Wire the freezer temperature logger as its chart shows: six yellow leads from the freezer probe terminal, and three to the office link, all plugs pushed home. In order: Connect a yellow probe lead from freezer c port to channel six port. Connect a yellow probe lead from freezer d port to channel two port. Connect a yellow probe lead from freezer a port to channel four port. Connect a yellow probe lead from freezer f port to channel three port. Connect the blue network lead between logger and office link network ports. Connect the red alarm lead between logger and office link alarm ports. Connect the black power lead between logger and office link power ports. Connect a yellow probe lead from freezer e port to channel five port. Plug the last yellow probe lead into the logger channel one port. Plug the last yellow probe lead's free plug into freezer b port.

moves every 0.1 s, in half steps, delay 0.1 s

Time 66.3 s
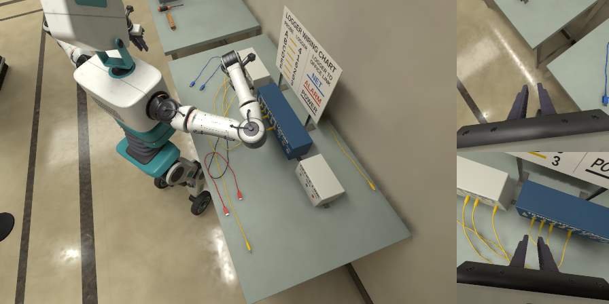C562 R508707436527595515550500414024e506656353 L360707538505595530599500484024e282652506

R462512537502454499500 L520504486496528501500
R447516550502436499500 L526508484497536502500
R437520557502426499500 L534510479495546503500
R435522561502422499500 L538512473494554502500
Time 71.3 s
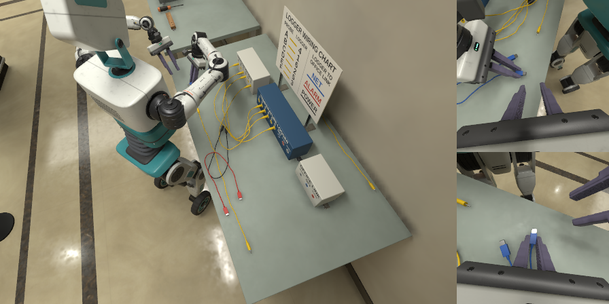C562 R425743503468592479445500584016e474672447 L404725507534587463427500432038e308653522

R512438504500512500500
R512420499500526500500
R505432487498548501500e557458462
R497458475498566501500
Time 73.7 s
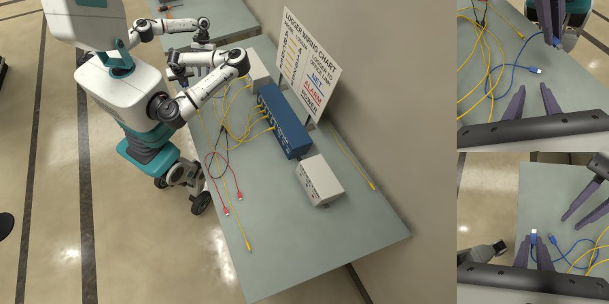C562 R421725481491592538597500523016e495647427 L444733504489587451402500521038e381664513

hold
hold
hold
R499500498
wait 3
R511496492497500500500
R528488485494500499500
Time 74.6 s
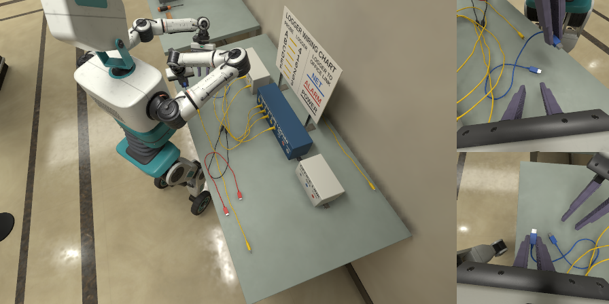C562 R421725481491592538597500523016e495647427 L444733504489587451402500521038e381664513

R556478472490500497500e529478448
R580472461485500496500
R593466451485500496500
R599464450488500496500
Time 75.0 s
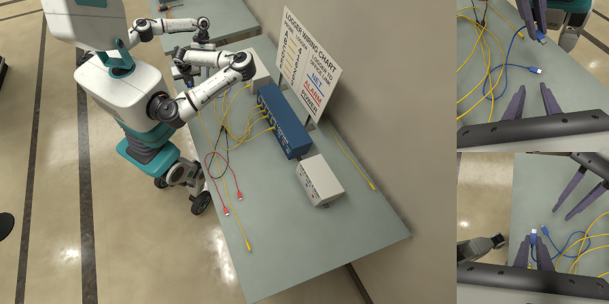C562 R433721475492595531597500523016e501644416 L444733504489587451402500521038e381663513

R601464448490500497500
R602466447492500499500e525504387
R605468448496502498500e518510380
R605470448500502497500e509522378
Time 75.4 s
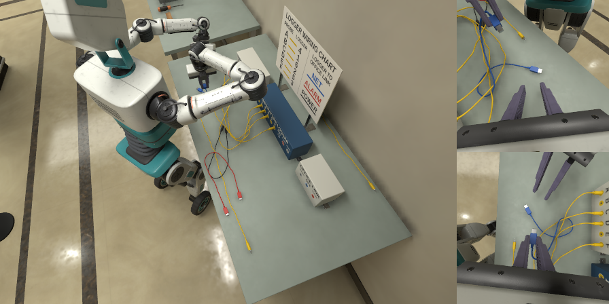C562 R451714465493597525597501524016e509644391 L444733504489587451402500521038e381663513

R602470447504500499500e500532375
R601472448508500501500e489538373
R597476451514500502500
R588478455516500501500
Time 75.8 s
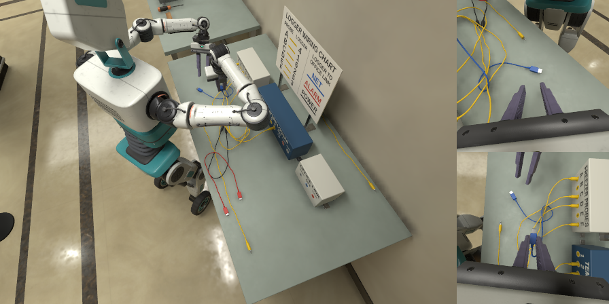C562 R476706452492596529597501523016e509651363 L444733504489587451402500521038e381663513

R565484467511500502500
R541490481507500500500
R520496493
hold
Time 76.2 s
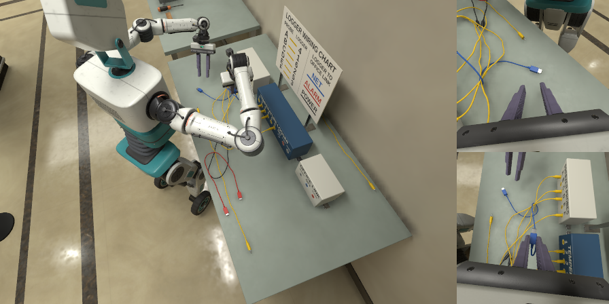C562 R491703445491592538597500523016e503658346 L444733504489587451402500521038e381663513

hold
hold
hold
hold
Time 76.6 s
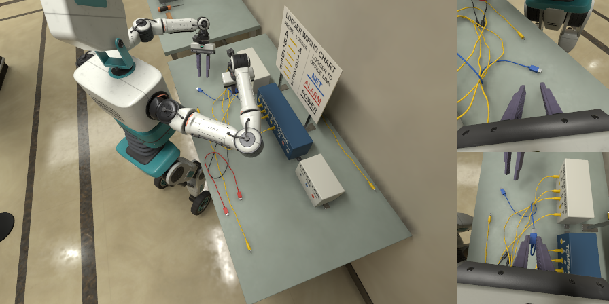C562 R492703444491592538597500523016e503658346 L444733504489587451402500521038e381663513

hold
hold
L500500497500488500507
L499500496500474500500
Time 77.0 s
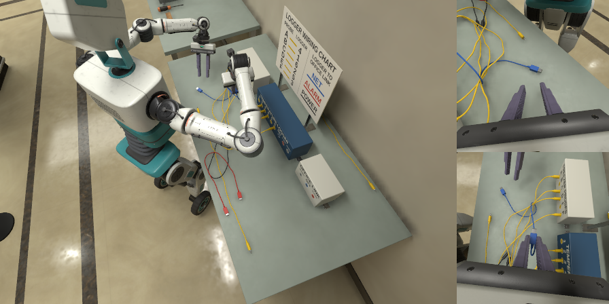C562 R492703444491592538597500523016e503658346 L444733504489587451402500521038e381663513

L499498491502454499500
L498498487503436500500
L498496484503426500500
L498496484502422499500e410468532
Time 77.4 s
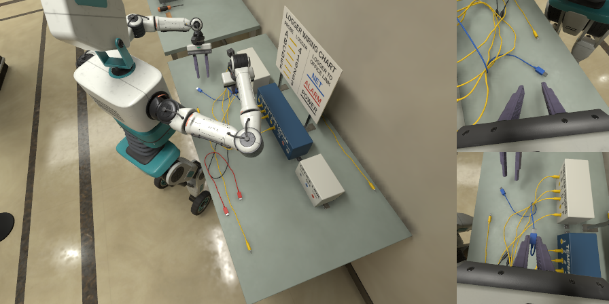C562 R492703445491592538597500523016e503658346 L444733502505587452401500488045e368661521

L499498481500420500500e419458521
L499498481501418502500
L499498481501420502500
L499496481501424502500e484422487
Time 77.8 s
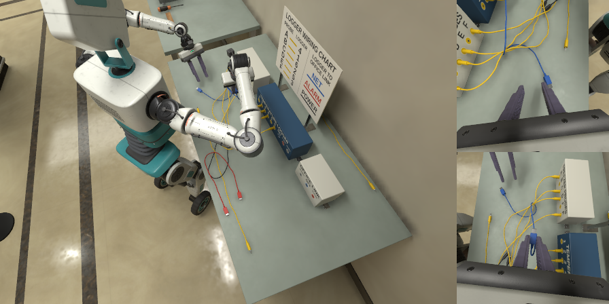C562 R492703444491592538597500523016e503658346 L444732498531588465425500434045e351652525

L500496483498432501500e509410474
L501498484498440501500e527412466
L501500487500444503500
L499498488500446503500
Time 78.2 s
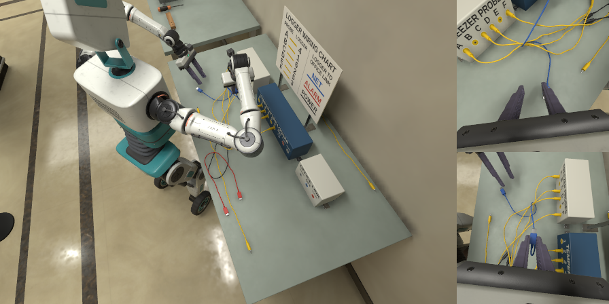C562 R492703444491592538597500523016e503658346 L443732495543589483462501407045e351634521

R499500498501500502500 L497498490500448503500e545442453
L499500488498448501500e529484479
L499500488498440501500e522522504
L500498486500426503500e538524498
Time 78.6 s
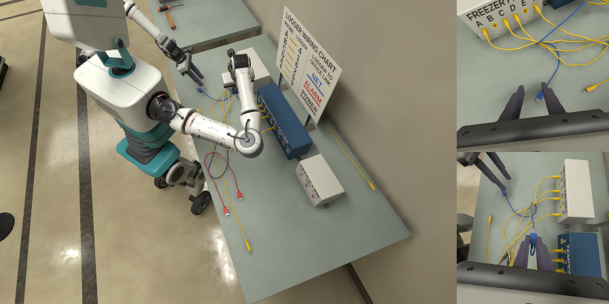C562 R491703444491592538597500523016e503658346 L443732492544590503505500400045e360622512

L501496484500420503500e560508477
L502496482498418501500e571500462
L500498483498418501500e573500454
L497500482498418501500e569504451
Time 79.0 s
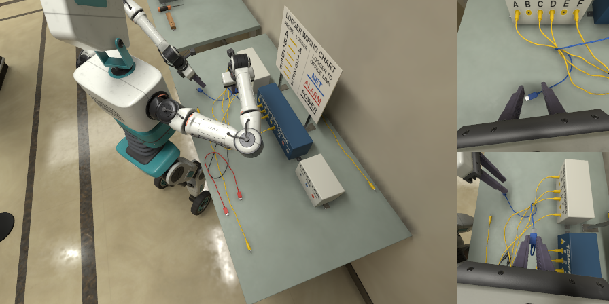C562 R491702444491592538597500523016e503658346 L443731489536590523552500415045e371625508

L497498482498418501500e563508453
L497498482497420500500e556512455
L500498483497420500500e552514459
L500498483497420500500
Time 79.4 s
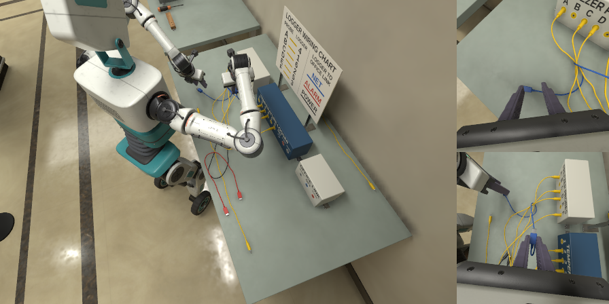C562 R491702444491592538597500523016e503659346 L443731485513591539595500468045e385627498

L495504489497422500500
L491514501497426500500
L488532521497448500500
L484550536e498544528
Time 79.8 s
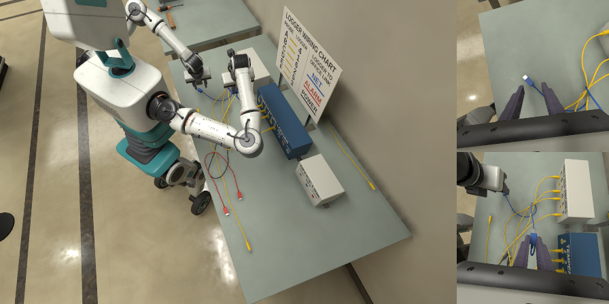C562 R491702444491592538597500523016e503658346 L442732483489592538596500527045e393632492

L486552532500496500500e494546533
L495544513
L501528504
L500514500502502499460e499518508
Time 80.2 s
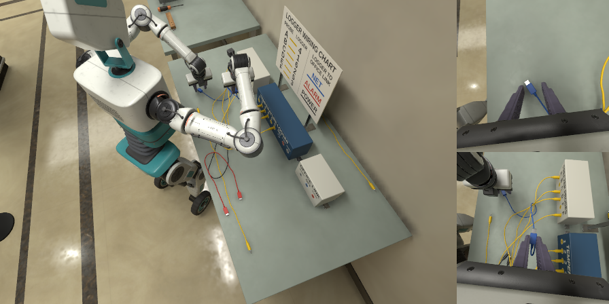C562 R491702444491592538597500523016e503658346 L439742489485592536593500536045e394641497

L500504500500500500460
L500500500500500500460
L502500499500500500460
hold
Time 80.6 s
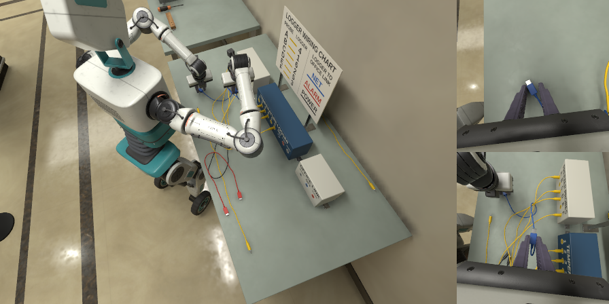C562 R491702444491592538597500523016e503659346 L439744489486592537593500536020e394643497

hold
hold
R500498503500504500500 L500488497
R499498508500508500500 L501472494
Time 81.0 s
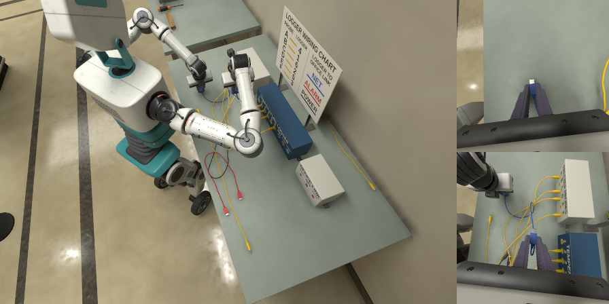C562 R491702444491592538597500523016e503659346 L439743489486592537593500536016e394643497

R495494513500516500500 L498446494500504500500
R494492519500524500500 L492420499500508500500
R492488527500532500500 L474414518500516500500
R488486535500540500500 L452424544500528500500
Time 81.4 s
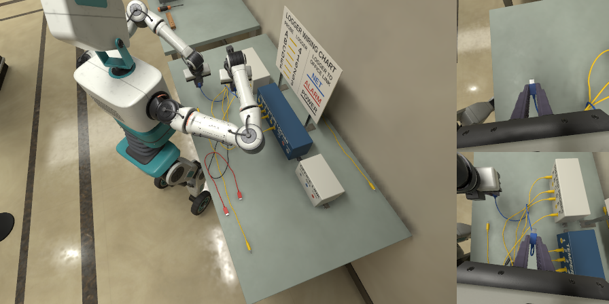C562 R490701448496592539600500509016e504657349 L438730488488592537595500531016e390636498

R486486539500544500500 L438436561498534501500
R486488542500548500500 L431444569500536503500
R487490541500550500500e512456572 L429448570501538502500
R487492541500548500500 L429450570501538502500
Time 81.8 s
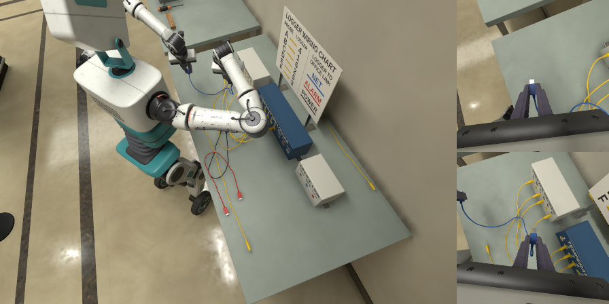C562 R488698457510592538597500475016e508651360 L425716501498592539600500505016e370625509

R486494539502548499500 L429450570501538502500
R486498539500548500500 L430450571501538502500
R488500535500542500500 L432450570498536501500e358508510
R491500529500534500500 L434452566498534501500
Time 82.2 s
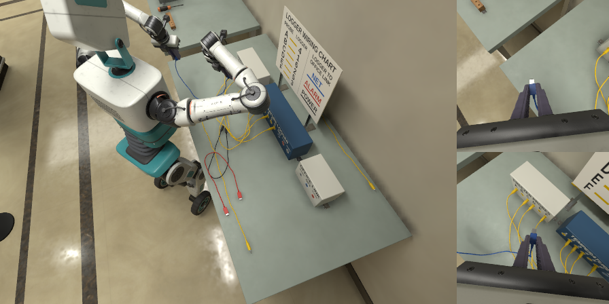C562 R485697465523592532582500442016e509642378 L409705517510592538597500476016e339622517

R494500519502524499500 L448462551501528502500
R496500512501514502500 L465474534501518502500
R501502504501506502500 L483486517501510502500
R500502500500502500500 L495494506
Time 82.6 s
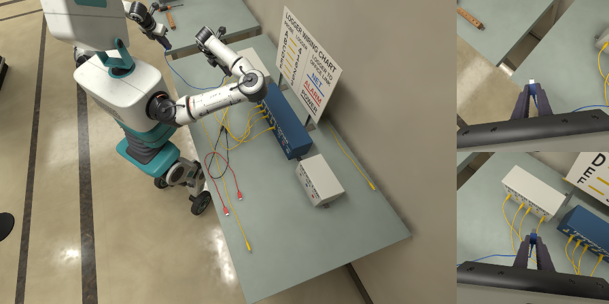C562 R484697469527592528572500430016e508639388 L399698527516592535591499459016e316627516

hold
hold
hold
hold
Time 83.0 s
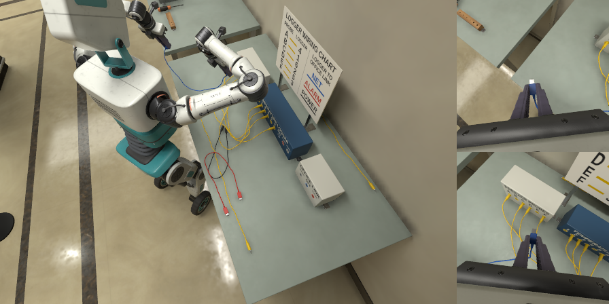C562 R484698469528592528571500430016e508639389 L399697527516592536591500458016e315627516

B500500503
B500500512
B500500526
R498498501 L498500501 B500500539
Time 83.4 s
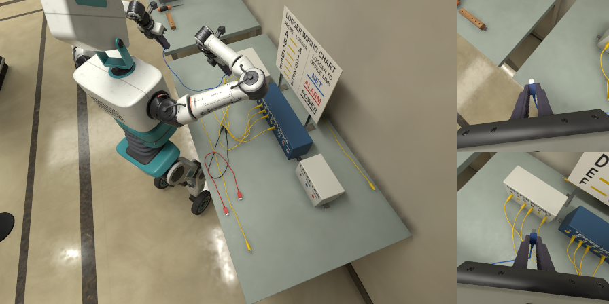C562 R482698472527592529573500432016e508639390 L396697528515592536592500461016e313627515

L497500502 B500500551
R500500503 B500500560
L497500500 B500500568
R498500501 B500500572
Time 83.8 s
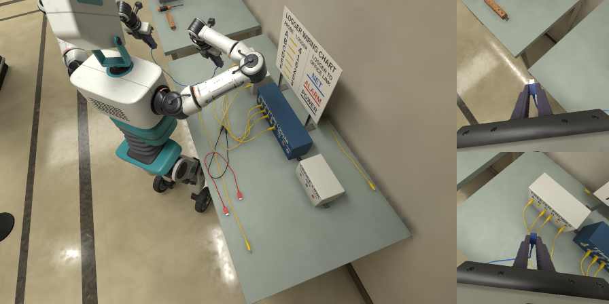C562 R470697488522592532583500445016e509638410 L376697529509592538597500476016e297627504

B500500574
B500500573
B500500570
B500500565
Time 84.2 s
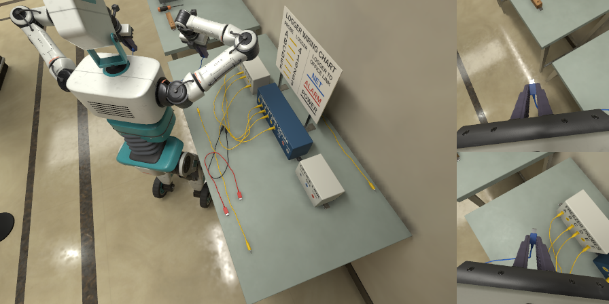C562 R449697507514592536593500464016e504638439 L348697526501592539600500498016e277627484

B500500557
B500500546
R502500499 B500500533
L503500500 B500500520
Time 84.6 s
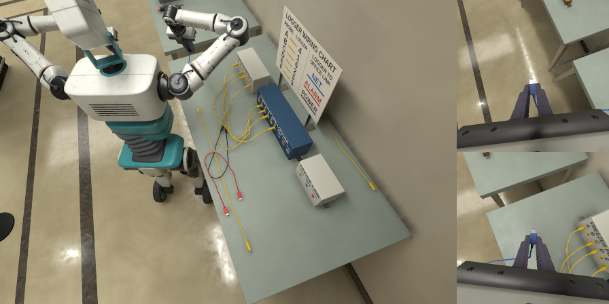C562 R432697517508592538598499480016e497638461 L329697519495592539599500515016e265627465

B499500508
R503500500 L503500500 B493500501
B481500499
L500498497 B468500500
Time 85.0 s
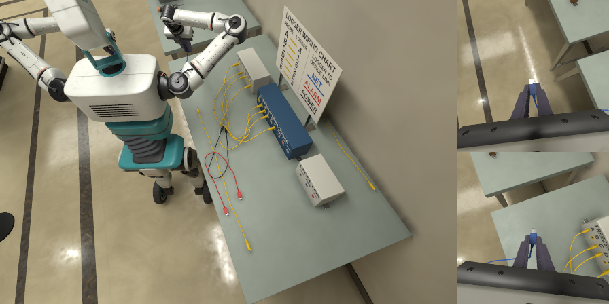C562 R429698516507592538598500482016e495639464 L327698517493592538599500517016e263627460

R500496493 B457500500
B448500500
B442500500
B438500500
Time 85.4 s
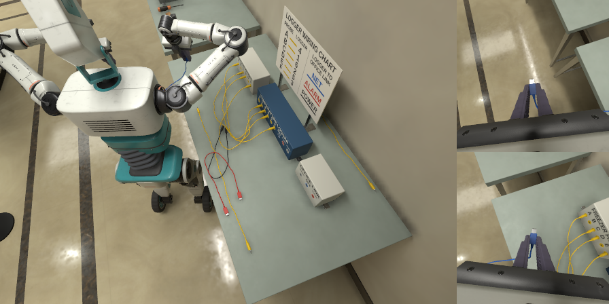C562 R429698496507592538598500482016e495639446 L327698497493592538599500517016e263627443

B437500499
B438500499
B442500500
B449500500
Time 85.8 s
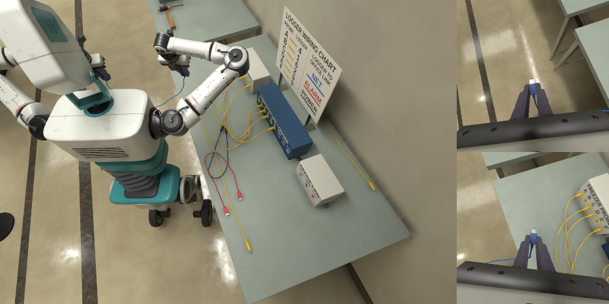C562 R429697471507592539598500482016e495639419 L327697472493592539599500517016e263627416

B457500500
B468500500
B480500500
hold
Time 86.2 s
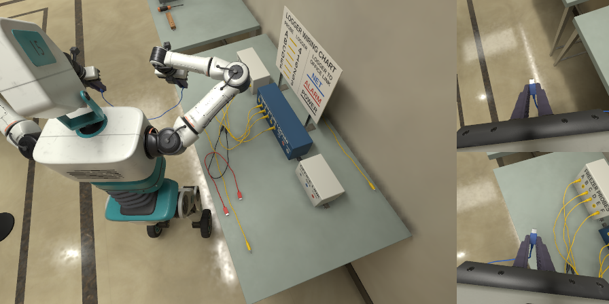C562 R429697451507592539598500482016e495639399 L327697451493592539599500517016e263627396

B499500496
B501500488
B500500479
B500500471
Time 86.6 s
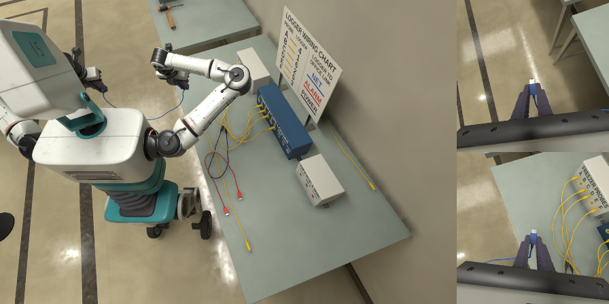C562 R432697449508592538598500480016e496639396 L329697452494592538599500514016e264627396

L503500500 B500500464
B500500457
R502500499 B499500449
R503500498500502500500 B499500443
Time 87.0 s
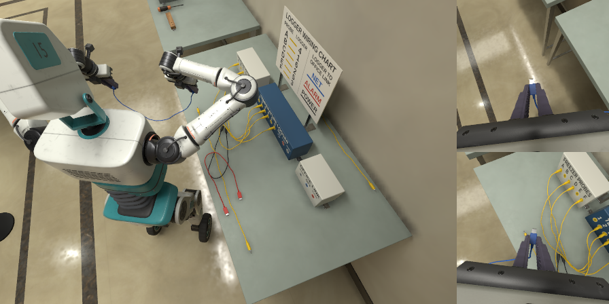C562 R445697442513592537595500468016e501639383 L343697457499592539600500503016e271627408

B500500437
B500500432
L501500502 B500500428
B500500424
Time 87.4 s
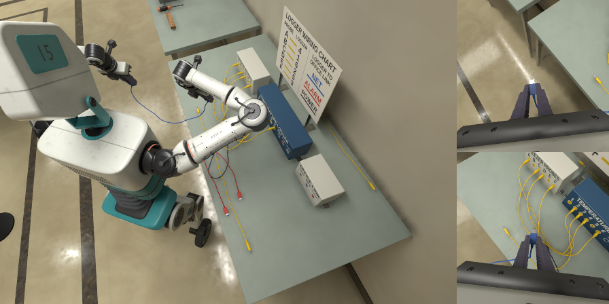C562 R464697426520592534586500450016e507639358 L367698461506592538599500483016e286627427

L502500499502502499500 B500500421
B500500419
B500500419
B500500418
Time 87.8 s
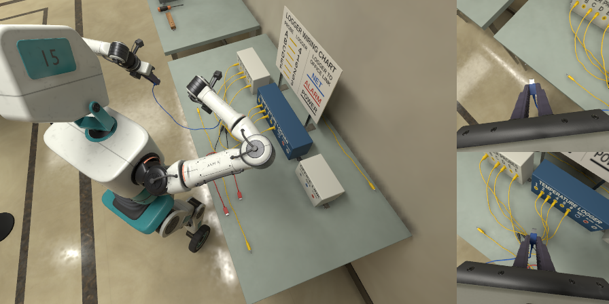C562 R483697403527592528572500430016e508639327 L398698460516592536591500459016e310627446

B500500419
B500500421
B500500423
B500500426
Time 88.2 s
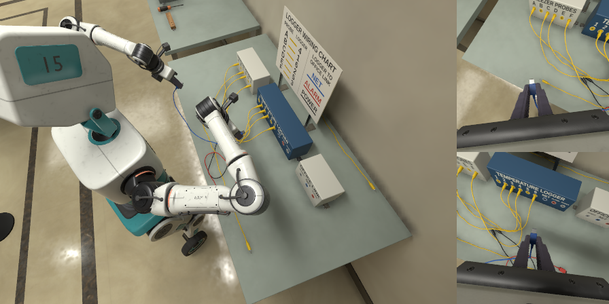C562 R495697375533592521553500415016e502639295 L427698451524592531579500438016e338627459

B500500430
B500500435
B500500441
B500500447
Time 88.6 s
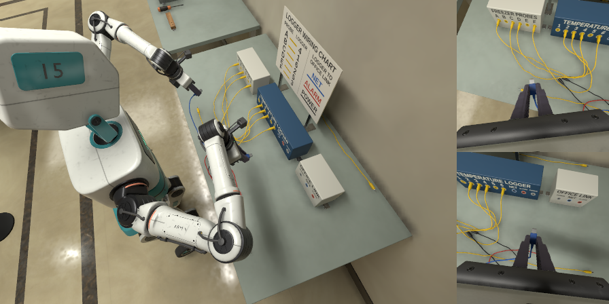C562 R500697350537592513534500406016e489639269 L449697438530592525564500423016e365627465

L498500501 B500500454
B500500461
B500500469
R500500503 B500500477
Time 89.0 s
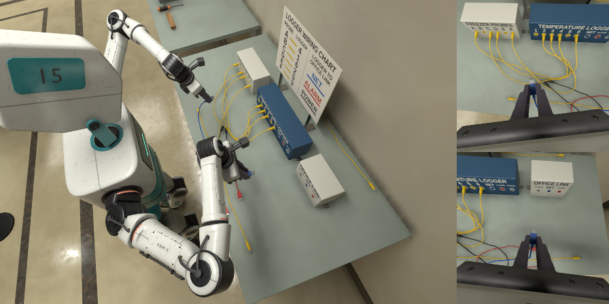C562 R501697333538592508521500402016e478639254 L462698428534592521553500415016e383627465

L498498501 B500500485
L497498502500498500500 B500500493
L498500501
hold
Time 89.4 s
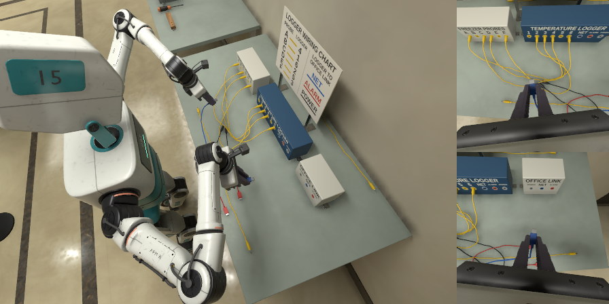C562 R500697329539592507517500401016e474639249 L465697425534592520550500414016e390627465

hold
hold
R509506499 L513506491500502500500
R522514499500498500500 L531514481
R542526497500494500500 L556526465500504500500
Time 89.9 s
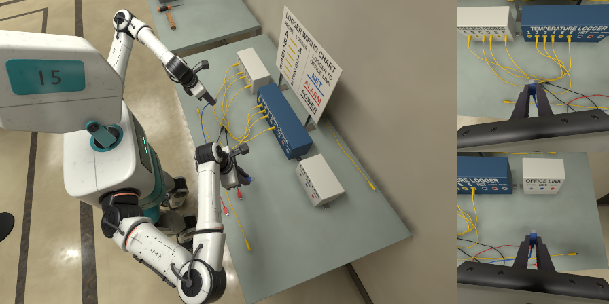C562 R501698329539592506517500401016e474639249 L466698424534592520550500413016e391627464

R561536496500492500500 L576536451500508500500
R573546495500492500500 L586542444500510500500
R579548498502490499500 L592542443499510498500e587512446
R581548497502490499500 L592542443499510498500e583516441
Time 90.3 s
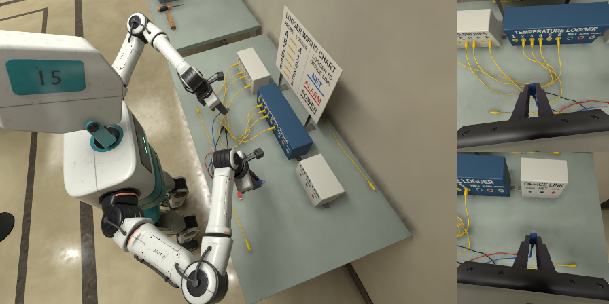C562 R513705328538592508522499402016e475644248 L481705415534592518546501411016e408628456

R580550495502490499500 L592544443500510497500
R579550498500490497500 L593544441500508497500
R578550499500490497500 L593544441499508498500
R572548501502492499500e515516524 L591544448499510498500
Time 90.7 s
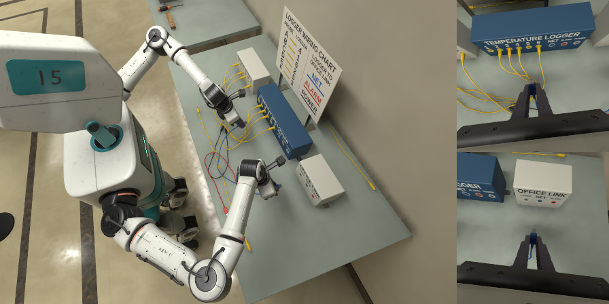C562 R531716327537592511529500404016e478650250 L501715402535592516540501408016e426633442

R563548507502494499500 L586548456499508498500
R554546511 L578552475500506497500
R544544510 L567552491500504497500
R533532511 L550544504
